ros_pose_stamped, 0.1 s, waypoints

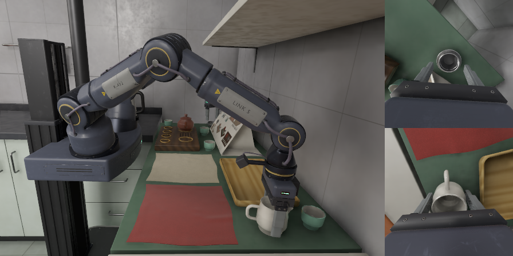R 593 -415 29, -1 0 -100, 12 99 0, 79. L 549 532 61, 0 -1 -100, 80 60 -1, 76. Base. Camera 375 -870 386, 3 96 -27, 100 -2 4
right_pose: {position: {x: 0.5933, y: -0.4149, z: 0.0288}, orientation: {x: -0.061, y: -0.998, z: 0.000, w: 0.004}}
right_gripper: {position: 0.0793}
left_pose: {position: {x: 0.5487, y: 0.5317, z: 0.0609}, orientation: {x: 0.446, y: 0.895, z: -0.004, w: 0.003}}
left_gripper: {position: 0.0764}
base: {forward: 0.0000, left: 0.0000, turn_left: 0.000}

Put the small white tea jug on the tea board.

right_pose: {position: {x: 0.5935, y: -0.4149, z: 0.0289}, orientation: {x: -0.065, y: -0.998, z: -0.002, w: 0.002}}
right_gripper: {position: 0.0610}
left_pose: {position: {x: 0.5484, y: 0.5319, z: 0.0609}, orientation: {x: 0.446, y: 0.895, z: -0.004, w: 0.006}}
base: {forward: 0.0006, left: 0.0000, turn_left: 0.000}
